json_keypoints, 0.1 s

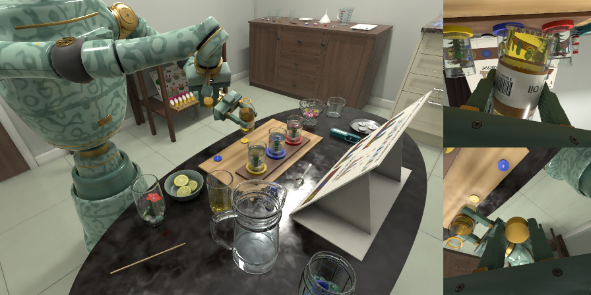R 550 91 987, -28 31 -91, -74 -67 0, 29. L 609 254 859, 94 -12 -31, 22 93 30, 51. Base. Camera 931 -473 1300, -42 70 -58, 87 49 -5
{"right": {"points": [584.0, 53.0, 1096.1, 568.4, 107.1, 987.3, 531.8, 74.2, 987.3]}, "left": {"points": [496.2, 268.6, 895.5, 617.2, 286.6, 869.2, 601.6, 220.7, 848.3]}, "base": [0.0, 0.0, 0.000]}

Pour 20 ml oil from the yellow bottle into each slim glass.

{"right": {"points": [591.0, 52.5, 1087.3, 575.0, 110.3, 982.8, 557.0, 101.6, 982.7]}, "left": {"points": [519.3, 303.4, 894.9, 636.6, 335.3, 868.5, 629.4, 274.7, 844.8]}}
